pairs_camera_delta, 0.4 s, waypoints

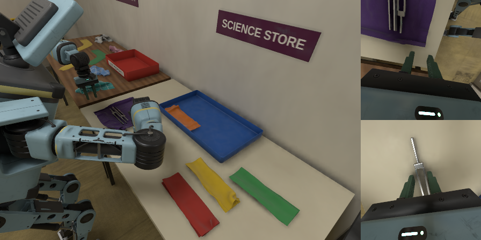R -168 101 993, -2 78 62, 42 -56 72, 32. L -505 -134 1149, 6 85 52, -79 36 -49, 32. Base. Camera 714, 2 -79 -62

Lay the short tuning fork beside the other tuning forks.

R: position x=+0 y=+1 z=+1 grip=-10 | L: position x=+0 y=+0 z=+0
